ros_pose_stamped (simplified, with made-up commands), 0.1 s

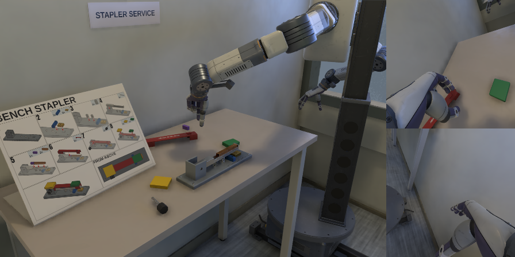R 100 -380 710, 0 0 -100, 97 26 0, 96, tips 15 -12 123, 21 106 124, 4 106 125, -13 107 122, -28 104 102. L 417 551 903, 4 -4 -100, -46 89 -5, 39, tips 15 -20 125, 24 -74 125, 7 -74 125, -10 -40 66, -22 -40 59. Base. Camera -39 1607 1339, 39 -84 -38, -91 -42 0
right_pose: {position: {x: 0.1004, y: -0.3800, z: 0.7099}, orientation: {x: -0.609, y: -0.793, z: -0.001, w: 0.000}}
right_gripper: {position: 0.0960}
right_thumb: {thumb_x: 0.0150, thumb_y: -0.0120, thumb_z: 0.1231}
right_index: {index_x: 0.0211, index_y: 0.1057, index_z: 0.1242}
right_middle: {middle_x: 0.0039, middle_y: 0.1063, middle_z: 0.1253}
right_ring: {ring_x: -0.0125, ring_y: 0.1067, ring_z: 0.1216}
right_little: {little_x: -0.0281, little_y: 0.1044, little_z: 0.1022}
left_pose: {position: {x: 0.4173, y: 0.5506, z: 0.9028}, orientation: {x: -0.236, y: 0.971, z: -0.023, w: 0.015}}
left_gripper: {position: 0.0392}
left_thumb: {thumb_x: 0.0152, thumb_y: -0.0198, thumb_z: 0.1246}
left_index: {index_x: 0.0237, index_y: -0.0742, index_z: 0.1253}
left_middle: {middle_x: 0.0066, middle_y: -0.0738, middle_z: 0.1250}
left_ring: {ring_x: -0.0098, ring_y: -0.0401, ring_z: 0.0659}
left_little: {little_x: -0.0218, little_y: -0.0397, little_z: 0.0589}
base: {forward: 0.0000, left: 0.0000, turn_left: 0.000}

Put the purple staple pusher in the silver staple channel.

right_pose: {position: {x: 0.1004, y: -0.3801, z: 0.7098}, orientation: {x: -0.609, y: -0.793, z: -0.002, w: 0.000}}
left_pose: {position: {x: 0.4576, y: 0.5118, z: 0.9018}, orientation: {x: -0.115, y: 0.993, z: -0.022, w: 0.025}}
left_gripper: {position: 0.0394}
left_thumb: {thumb_x: 0.0153, thumb_y: -0.0199, thumb_z: 0.1246}
left_index: {index_x: 0.0237, index_y: -0.0745, index_z: 0.1252}
left_middle: {middle_x: 0.0066, middle_y: -0.0739, middle_z: 0.1249}
left_ring: {ring_x: -0.0098, ring_y: -0.0403, ring_z: 0.0660}
left_little: {little_x: -0.0207, little_y: -0.0387, little_z: 0.0597}
